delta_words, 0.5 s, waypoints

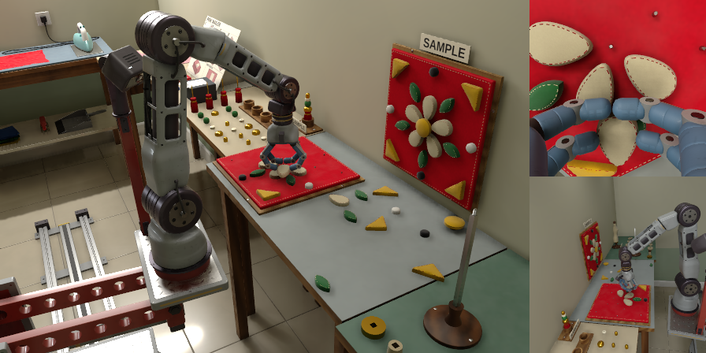R 24 703 1278, 0 100 -2, 99 0 -12, 1, tips 18 -13 127, 18 4 125, -18 25 130, -18 -26 130. Base. Camera 756, -3 50 87, 100 5 0

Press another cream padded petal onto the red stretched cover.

R left 7 down 3 away 131 tipaway 1 ccw 14 open 1t500500500i500500499m500488495r500512495
